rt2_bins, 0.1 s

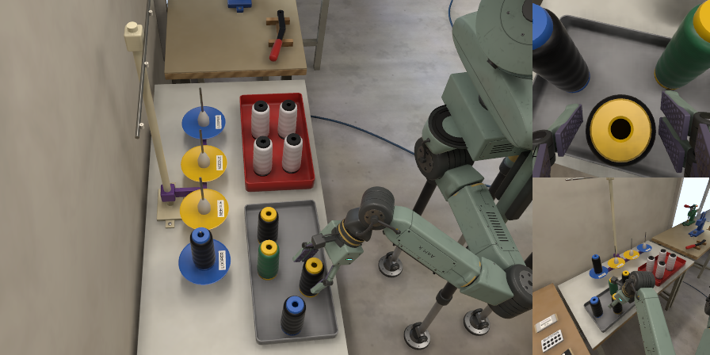R 604 212 95, 51 9 -86, 17 -99 0, 72. Camera 831 742 1249, -12 -57 -81, -98 18 2

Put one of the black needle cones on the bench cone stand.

0 128 128 127 128 128 128 102
